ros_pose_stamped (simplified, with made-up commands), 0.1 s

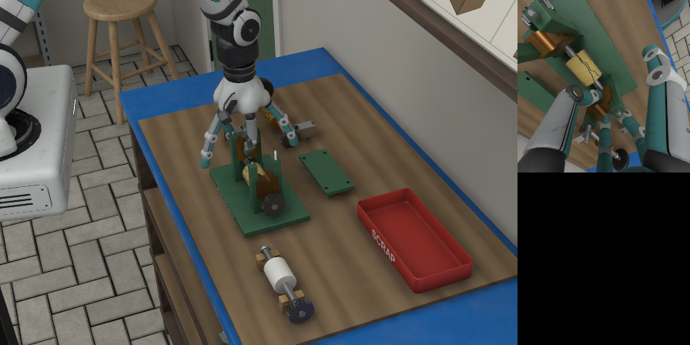R 450 272 100, -1 0 -100, -22 98 0, 17, tips 0 -18 146, 89 -29 145, 7 14 145, -6 14 145, -89 -29 145. Base. Camera 362 -1067 986, 7 81 -58, 99 -12 -6
pose: {position: {x: 0.4502, y: 0.2717, z: 0.0995}, orientation: {x: 0.109, y: -0.994, z: 0.000, w: 0.003}}
gripper: {position: 0.0166}
thumb: {thumb_x: 0.0000, thumb_y: -0.0176, thumb_z: 0.1455}
index: {index_x: 0.0888, index_y: -0.0289, index_z: 0.1453}
middle: {middle_x: 0.0071, middle_y: 0.0142, middle_z: 0.1446}
ring: {ring_x: -0.0065, ring_y: 0.0141, ring_z: 0.1453}
little: {little_x: -0.0885, little_y: -0.0288, little_z: 0.1452}
base: {forward: 0.0000, left: 0.0000, turn_left: 0.000}

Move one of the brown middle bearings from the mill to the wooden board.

pose: {position: {x: 0.4506, y: 0.2718, z: 0.1295}, orientation: {x: 0.109, y: -0.994, z: 0.000, w: 0.002}}
gripper: {position: 0.0253}
thumb: {thumb_x: 0.0000, thumb_y: 0.0223, thumb_z: 0.1088}
index: {index_x: 0.0893, index_y: -0.0296, index_z: 0.1452}
middle: {middle_x: -0.0040, middle_y: -0.0187, middle_z: 0.1186}
ring: {ring_x: 0.0046, ring_y: -0.0208, ring_z: 0.1172}
little: {little_x: -0.0887, little_y: -0.0288, little_z: 0.1451}
base: {forward: 0.0000, left: 0.0001, turn_left: 0.000}
